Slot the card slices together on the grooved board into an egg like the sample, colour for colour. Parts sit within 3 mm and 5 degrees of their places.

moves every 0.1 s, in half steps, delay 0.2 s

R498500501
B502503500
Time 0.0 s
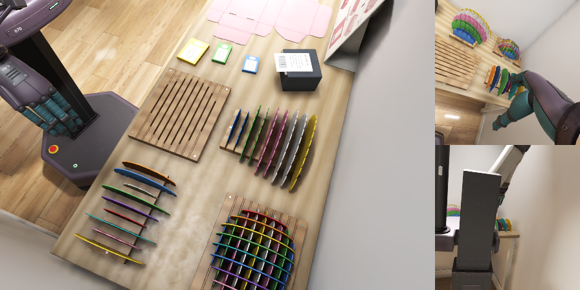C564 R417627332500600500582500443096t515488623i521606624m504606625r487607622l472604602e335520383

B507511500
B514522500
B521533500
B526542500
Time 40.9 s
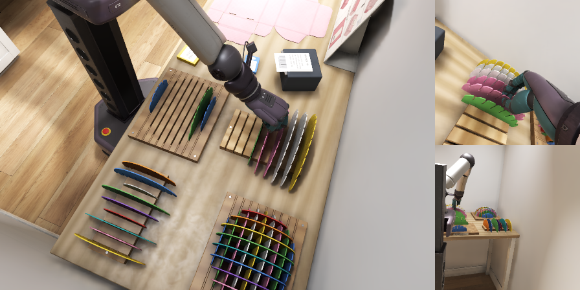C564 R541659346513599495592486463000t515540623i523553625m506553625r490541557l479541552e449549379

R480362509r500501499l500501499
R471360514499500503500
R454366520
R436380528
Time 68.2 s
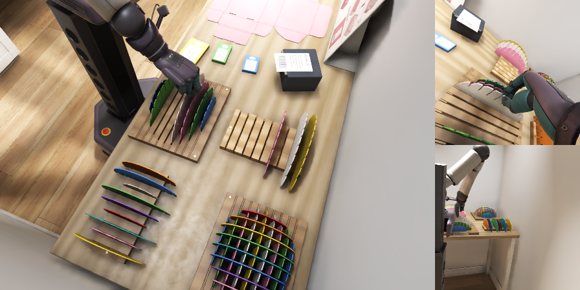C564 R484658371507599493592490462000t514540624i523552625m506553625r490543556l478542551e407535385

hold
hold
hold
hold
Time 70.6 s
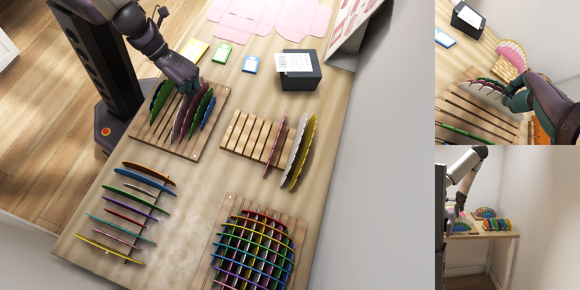C564 R484659371507599490592490463000t514540624i523552625m506553625r490543556l478542551e409535384

R494508497t501513494m500494497
R496504497501500497500
hold
hold
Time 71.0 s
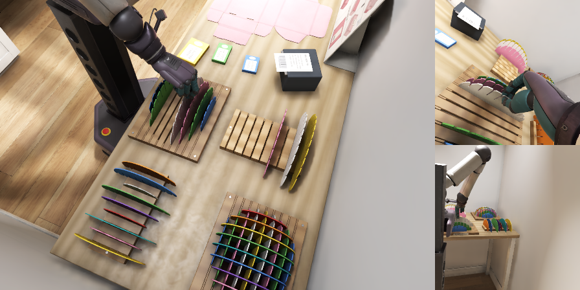C564 R483661370509599490592488463000t514540623i523552625m506553624r490543556l478542551e405538382

hold
Rt500511496i499494497m500496498
Rt500504499i500498499m500498499
Rt500499500i500501500m500501500
Rt500497500i500503500m500503500
Rt500497500i500503500m500503500
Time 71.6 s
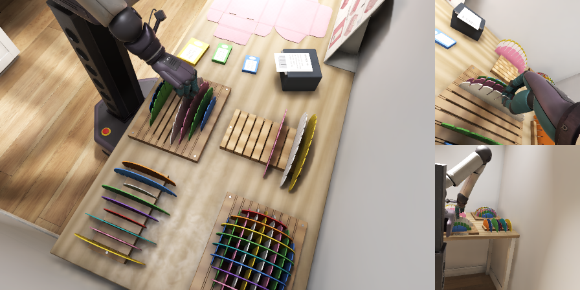C564 R483661370510599491592488463000t515539624i523553625m507553624r490543556l478542551e404538382

hold
R500498500t500499500i500504500m500502500r500499502l500499501
Rm500502500r500498504l500499503
R500480500r500499503
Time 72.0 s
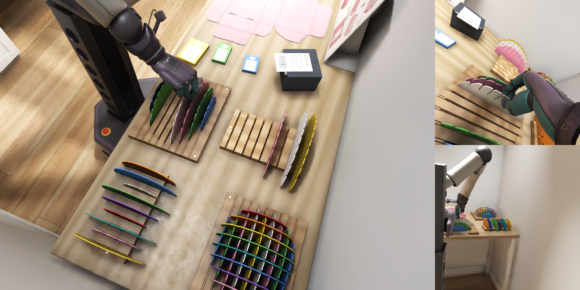C564 R483661370510599491592488463005t514537623i523556625m507556624r490543556l478541551e404538382

R500448500r500500503l500500503
R510414497t500499501m500501501r500500503l500500503
R528390489i501500500r500500503
R558394477502500499500
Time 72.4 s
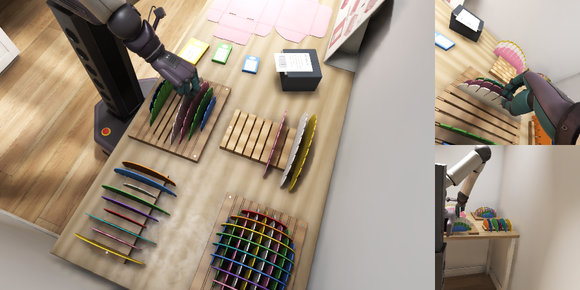C564 R483654369510599491592488463007t514536624i523559625m507558625r490542560l478541554e403533387

R588412466t501499500r500500502l500500502
R613440457504500498500r500500502
R627466449504500498500
R635484447503500496500r500500502l501500501
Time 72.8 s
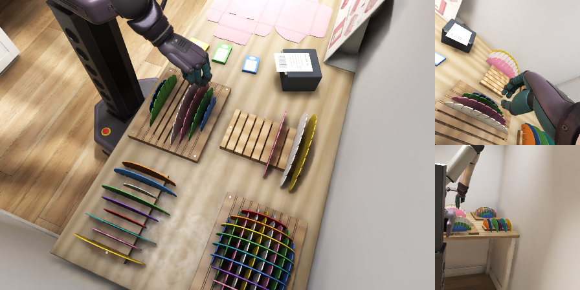C564 R495639364510599492592488463008t515535624i524558625m507558625r490542563l478540557e409525396

R637494446503500496500r500499501
R635502447503500496500r500499501
R633510448r500499501l500499501
R631522447503500496500
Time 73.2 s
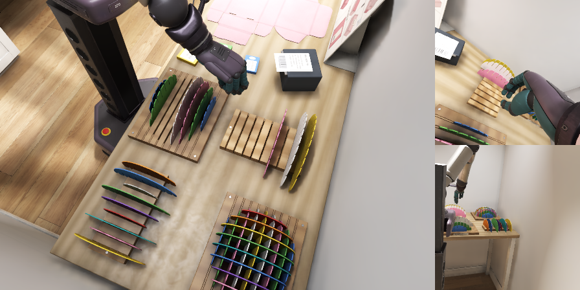C564 R518638355511599494592487463009t515535624i524558625m507558625r490541565l478540558e427529391

R627538449r500499501
R614560454l501500501
R594584463l501500501
R568592474499500498500
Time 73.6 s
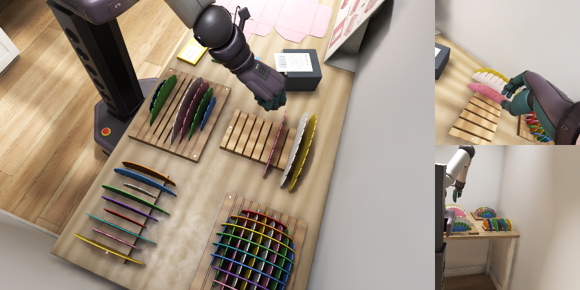C564 R539643347512599496592487463009t515535624i524558625m507558625r490540566l478539559e445539385

R540588485
R515572494
R499556498
R494536501
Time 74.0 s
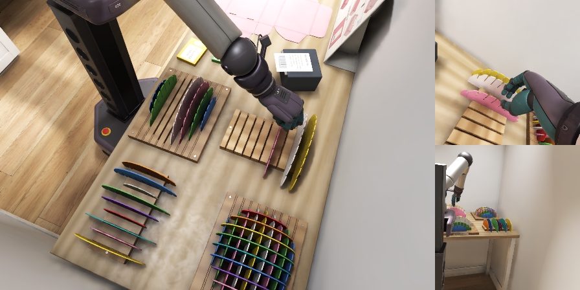C564 R549657344513599496592487463009t515535624i524558625m507558625r490540566l479539560e454551380

hold
hold
R496502502
hold
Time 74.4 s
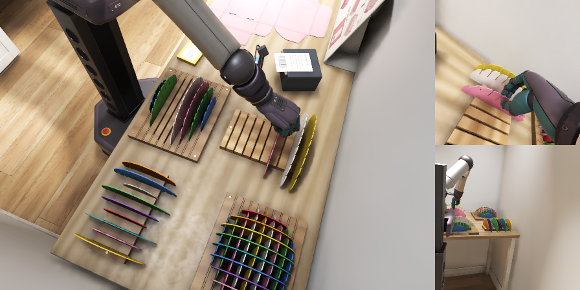C564 R548662344513599495592486463009t515535624i524558625m507558625r490540566l479539560e455554378

hold
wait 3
Rt500504500i500496500m500495500
hold
Rt500504500i500495500m500495500
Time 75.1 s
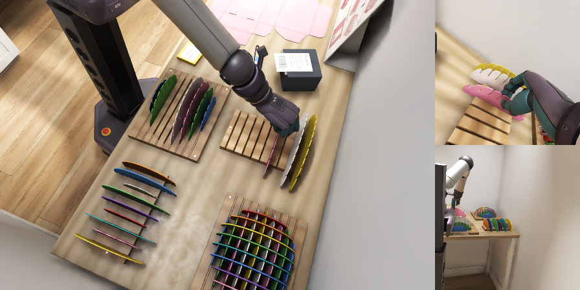C564 R548662344513599495592486463008t515535624i524558625m507558625r490540566l479539560e455555378

Rt500504500i500495500m500495500
Rt500504500
Rt500503499i499499500m499498499
Rt501510496i499497498m499496497r500500498l500500498
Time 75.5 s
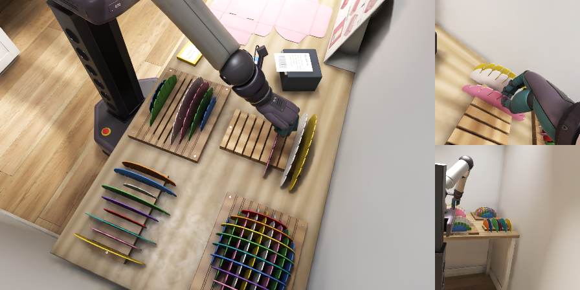C564 R548662344513599495592486463000t515538625i524553626m507552626r490540566l479539560e455554378

Rt501515494i498495497m499493496r500500497
Rm499493496l501500497
Rt501515495i498493498m499492496r500500497
R498492501t502514495r500500497l501500498
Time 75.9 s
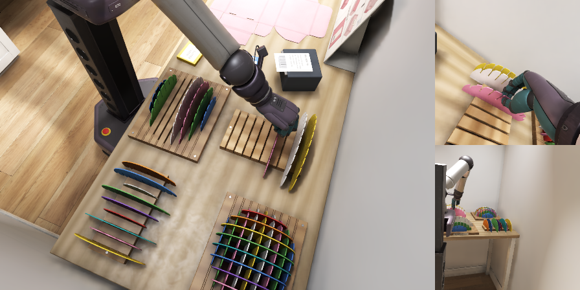C564 R548662344513599495592486463000t515540624i523553625m506553625r490540564l479539557e455555378

R498464501l500500498
R496430502i499493497r500500497l500500498
R485396506
R470376512r500500497l500501498
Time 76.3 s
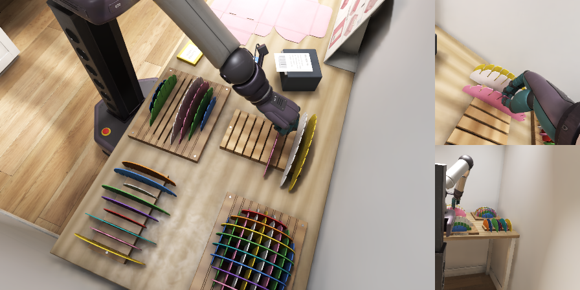C564 R548658344513599495592486463000t515540624i523552626m506552625r490540561l479540555e454552379

R443378522501500502500
R418394533
R393418542499500503500t501514494i498494497r500501498l500501498
R379438550499500503500
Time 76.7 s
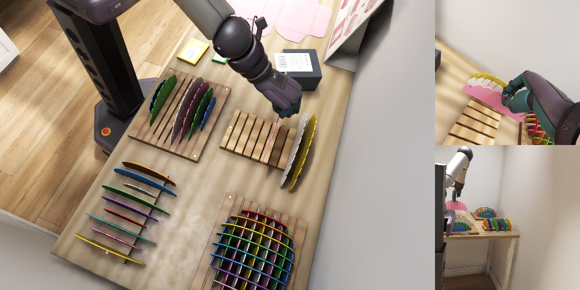C564 R540639346513599495592487463000t515540624i524552625m506552625r491540558l479541553e445537387

R370458555
R366474555t501514495r499502499l500501499
R362486557500500504500
R362492557
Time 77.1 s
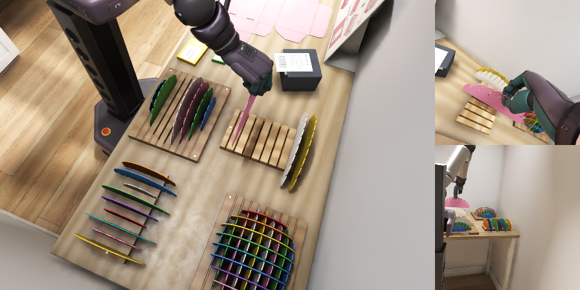C564 R520631355512599495592487463000t515540624i523553625m506552625r490541556l478542551e427526394

R363496559
R363500559499500503500
R362502557
R364506556499500503500
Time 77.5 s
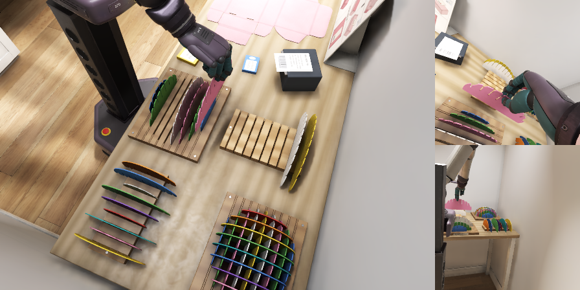C564 R498630364510599494592488462000t515540624i523553625m506552625r490542556l478542551e408522402

R372530554
R385556549
R414590538501500502500
R439610526
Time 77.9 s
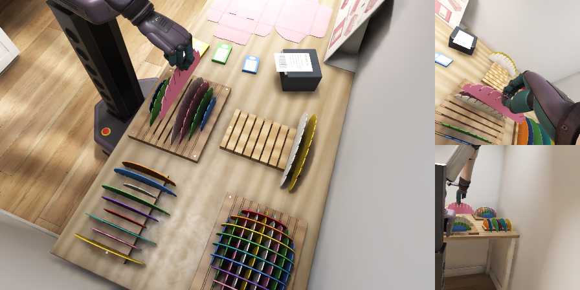C564 R477634372509599493592489462000t515540624i523553625m506552625r490542556l478542551e389523409

R467612518e490564403
R483598511e502564408
R492564507499500503500e507544437
Re508522468
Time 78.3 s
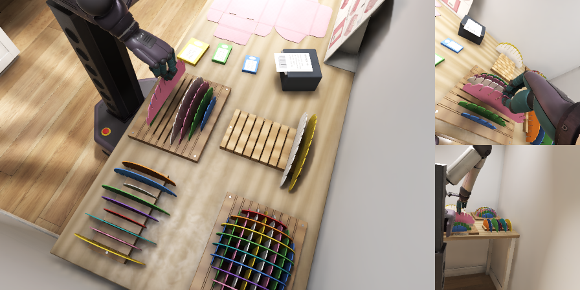C564 R469651376509599494592489462000t515540624i523553625m506552625r490542556l478542551e384533396

hold
hold
hold
hold
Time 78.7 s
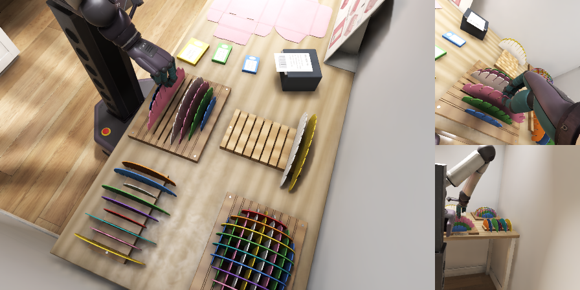C564 R468655376508599493592490463000t515540624i523553625m506552625r490542556l478542551e385536392

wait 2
R500502500500496500500
R502506499499492498500
R504510498496490497500
R504512498
R502512499497496499500
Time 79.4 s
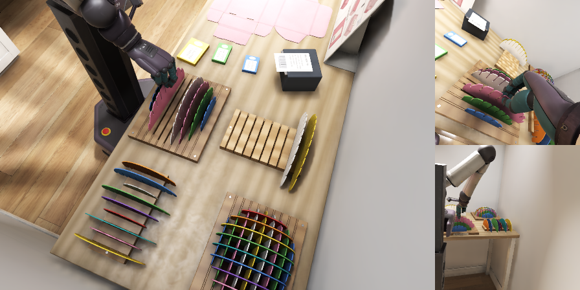C564 R469656376509599493593489466000t515540624i523553625m506552625r490542556l478542551e384538391

R501514502
R502514504
R501512506
R503508510
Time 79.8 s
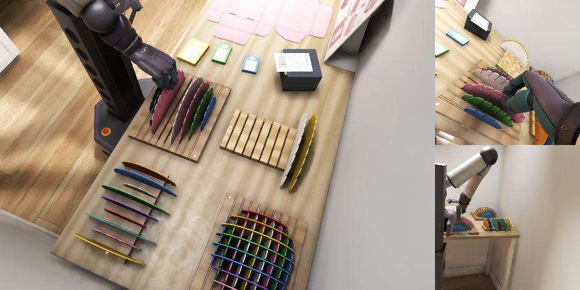C564 R469658376509599492594489467000t515540624i523553625m506552625r490542556l478542551e384540388

R504506511
R502508508502500499500
R499512503504500498500
R498514496505500497500
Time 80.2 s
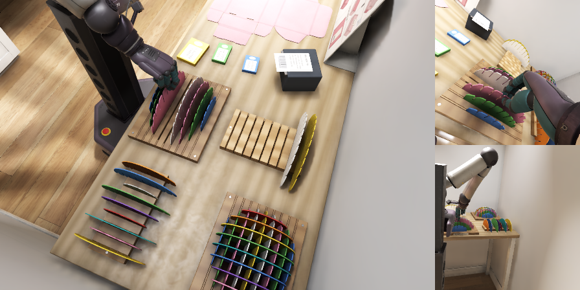C564 R470660377509599493594489467000t515540624i523553625m506552625r490542556l478542551e385541386

R497516495
R497516495506500499500t500514495i499494498m500492496r500501500
R496514497
hold
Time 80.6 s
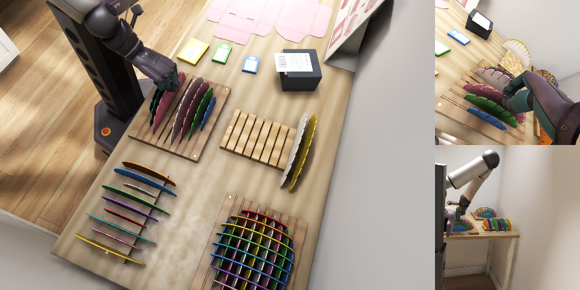C564 R469662376511599495594488467000t515540624i523553625m506552625r490542556l478542551e382545385

hold
R500502500
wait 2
Rt500508498i499496499m499495498
R500500500t500501500i500499500m500499500
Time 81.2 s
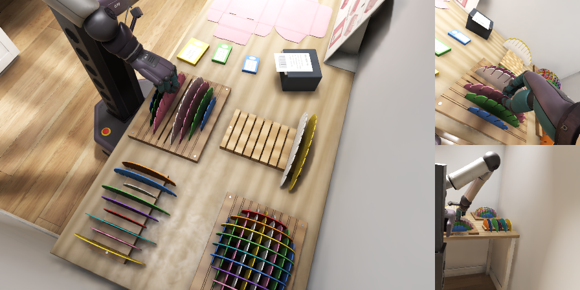C564 R469663376511599497594489467000t515540624i523553625m507552625r490543556l478542551e382546384

Rt500498500i500502500m500502500
Rt500496500i500505500m500504500
hold
Ri500503500m500503500
Rm500503500r500498503l500498503
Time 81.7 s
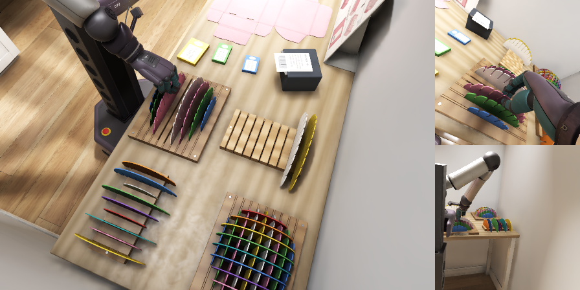C564 R469663376511599497594489467005t515537624i523557625m507555625r490543556l478542551e382546384

Ri500501500r500497504l500499503
R498480501t500499500r500498506l501498506
R500448500l501499503
R513414495l500500502
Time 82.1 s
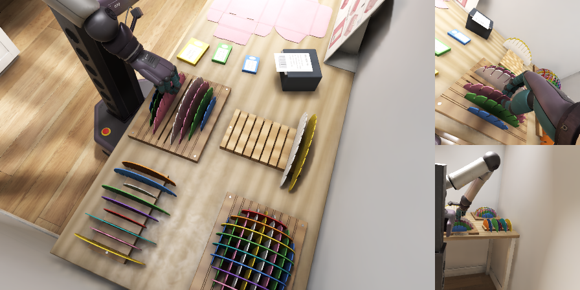C564 R469662376511599497594489467008t515536624i523558625m507558625r490540560l478541554e382545384

R536394487r500500502l500500502
R565396473r500500502
R595414462499500498500r500500502
R618440454501502497500r500500502l500500501
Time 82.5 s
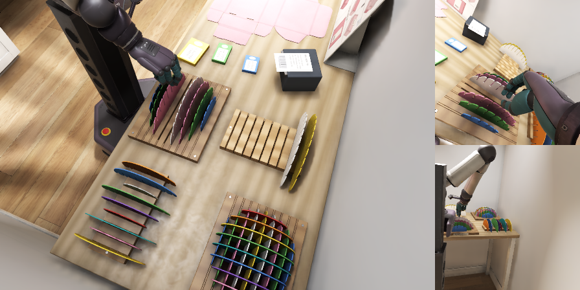C564 R474647373510599496594489467008t515535624i523559625m507558626r490540564l478540557e385533395

R632462449r500500502l500500501
R637478446
R640488447499502498500
R640494447l501499501
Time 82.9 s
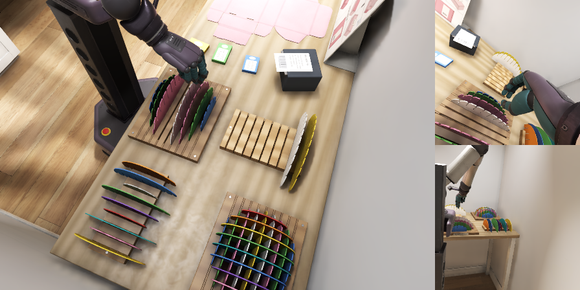C564 R494640365511599497593489466008t515535624i523559625m507558626r490540566l478540559e403528393

R638498448498502496500
R637500446
R637500446499504498500
R637500446
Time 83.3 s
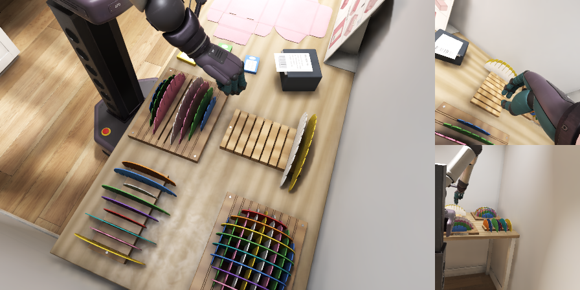C564 R517639356512599497593488465008t515535624i523559625m507558626r490540566l479539560e424531388

R637502446
R633512448497502499500
R632526449
R620548453498502496500
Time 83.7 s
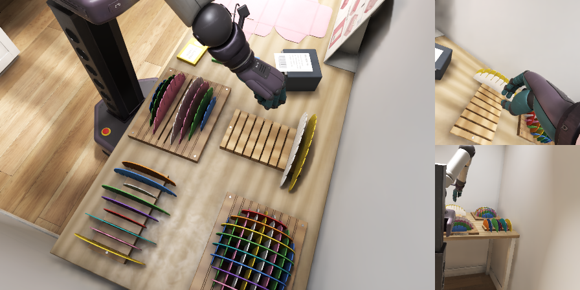C564 R540640347512599497592488464008t515535624i523559625m507558626r490540566l479539560e444537387

R605570459
R577584470
R547584481
R519572492
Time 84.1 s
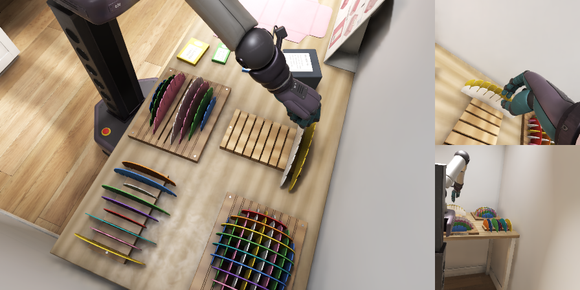C564 R558649340513599496592487463008t515535624i523559625m507558626r490540566l479539560e461552383

R497556499
R489536504
hold
hold
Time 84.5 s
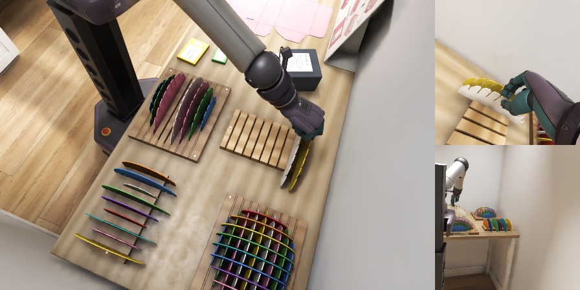C564 R560660339513599496592486463008t515535624i523559625m507558626r490540566l479539560e464559380

R496502502
hold
hold
hold
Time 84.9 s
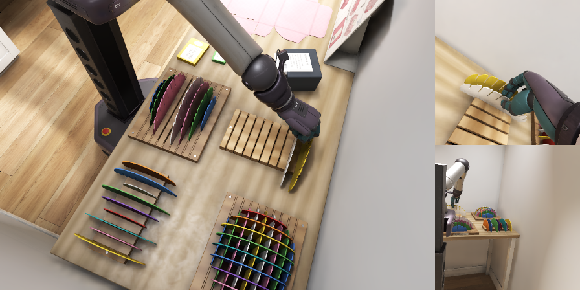C564 R560661339513599496592486463008t515535624i523559625m507558626r490540566l479539560e463560380

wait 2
Rt500505500i500495500m500494500
hold
Ri500495500m500494500
Rt500505500i500495500m500496500
Rt501504498i500498499m499497498
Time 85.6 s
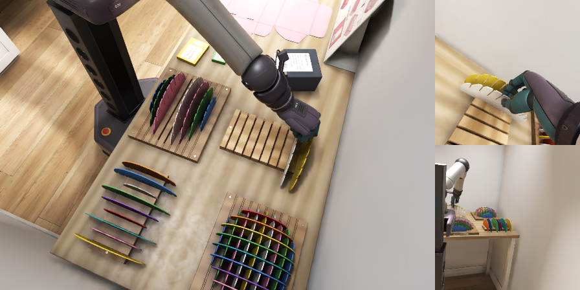C564 R560661339513599496592486463000t515539625i523554626m507554626r490540566l479539560e463560380

Rt501510496i499496498m499495497r500500498l500500498
Rt502515493i498494496m499493495r500500497
Rt502515494l501500497
Rm499493496r500500497l501501497
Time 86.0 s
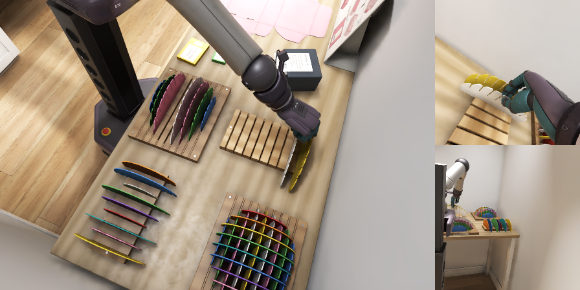C564 R560661339513599496592486463000t515540624i523553625m506553625r490540565l479539558e463560380

Rt502514495r500500497
R498492501l500500498
R498464501r500500497l500500498
R496428500
R489392504r500501497l500501498
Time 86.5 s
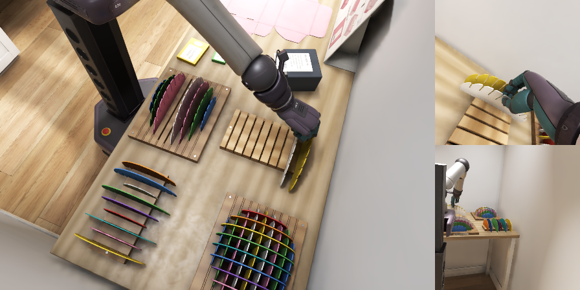C564 R560661339513599496592486463000t515541624i523553625m506553625r490540561l479540555e463559380

R474374510
R449374519499500503500
R422386529i499493498r500501498l500501498
R397408540
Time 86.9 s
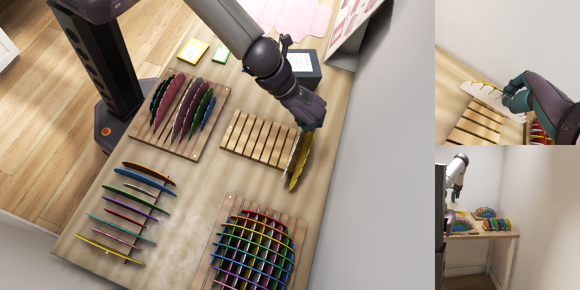C564 R558644340514599496592486463000t515541624i523553625m506553625r490541558l479540553e458546386

R380428547
R371450552499500503500t501514495r499501499
R366464555
R362480557
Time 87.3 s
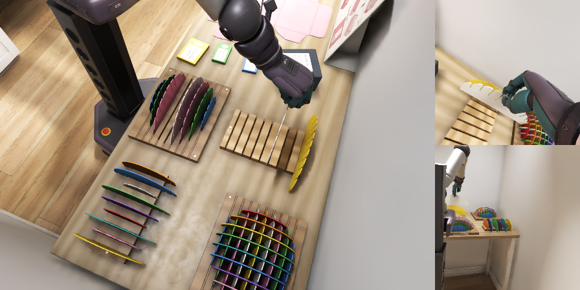C564 R541629346513599495592486463000t515541624i523553625m506553625r490542556l478541551e442531393

R361488558499498503500
R361494558
R361496558
R361498558502500504500
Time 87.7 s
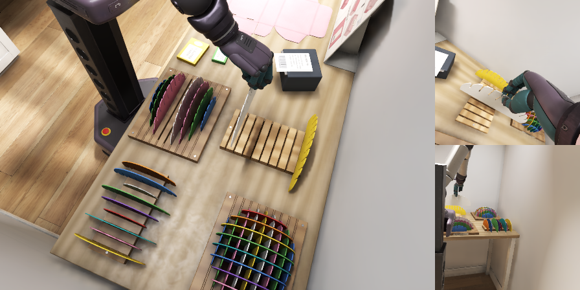C564 R519625355512599494592487463000t514541624i523553625m506553625r490542556l478541551e423523399

R360500556
R362502557500498504500
R366506555e389496563
R383534548e403512535
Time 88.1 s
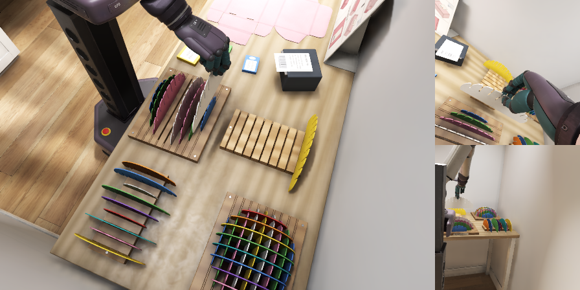C564 R496625364510599494592489463000t514541624i523553625m506553625r490542556l478541551e403519407

R401570540e418532488
R431606528e439556431
R455624518e459576392
R478620514e480582383
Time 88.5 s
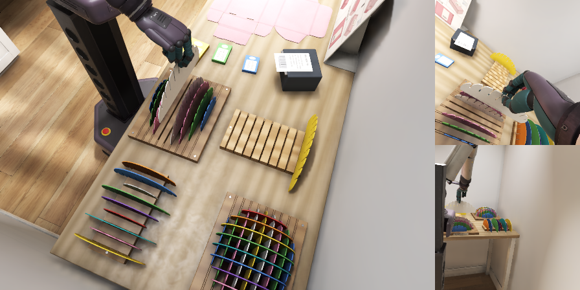C564 R477632372509599494593489464000t514541624i523553625m506553625r490542556l478541551e389523408

R491604509e495578398
R497570506499500503500e502554433
Re504528466
hold
